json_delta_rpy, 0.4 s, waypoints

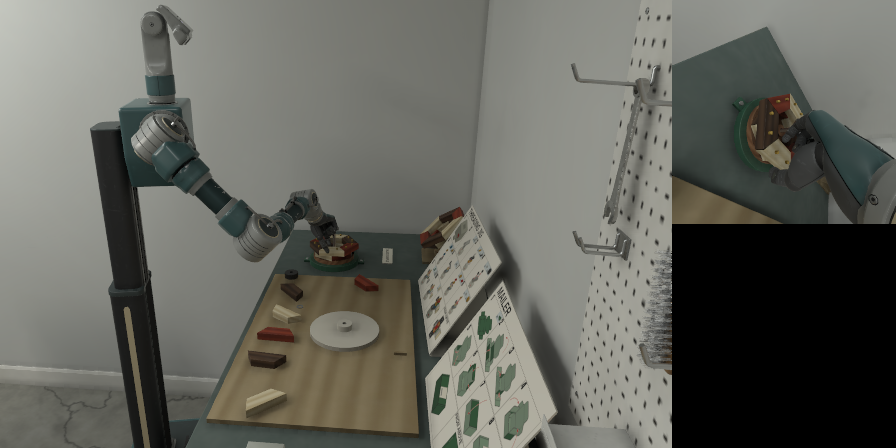R 514 132 946, 36 -9 -93, 23 97 -1, 28, tips 15 17 124, 15 77 125, 7 44 73, -10 40 64, -21 39 59. Base. Camera 335 -1541 1648, 12 93 -35, 99 -12 0

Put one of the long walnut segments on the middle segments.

{"arm": {"position": {"x": -36.2, "y": -18.1, "z": 25.2}, "rotation": {"roll": 1.3, "pitch": 5.2, "yaw": -11.9}, "thumb": {"thumb_x": 0.1, "thumb_y": -0.1, "thumb_z": 0.0}, "index": {"index_x": 0.1, "index_y": -0.6, "index_z": 0.0}, "middle": {"middle_x": 0.0, "middle_y": -0.1, "middle_z": 1.2}, "ring": {"ring_x": 0.0, "ring_y": 0.0, "ring_z": 2.3}, "little": {"little_x": 0.3, "little_y": 0.0, "little_z": 0.3}}, "base": {"forward": 0.0, "left": 0.1, "turn_left": 0.0}}
